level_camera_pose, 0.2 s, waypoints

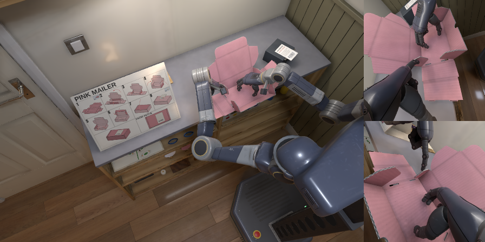R 292 1105 760, 0 100 1, -85 -1 53, 62, tips 15 8 124, 24 86 125, 6 85 125, -10 40 66, -21 39 59. L 94 1062 690, -15 97 -21, -59 -25 -77, 96, tips 17 31 114, 32 -141 98, 5 -40 64, -9 -37 58, -21 -38 54. Base. Camera 1961, -4 88 47, 100 4 0
R573776440500600501415499553062t500500500i500500500m500500500r500500500l500500500 L523766422485597479441475423096t500500500i500500500m500500500r500500500l500500500 B500500500

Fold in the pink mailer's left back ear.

R574779440501600500415501553063t500502500m500505502l500499500 L529767427485597479441475424096i493496496l501500500
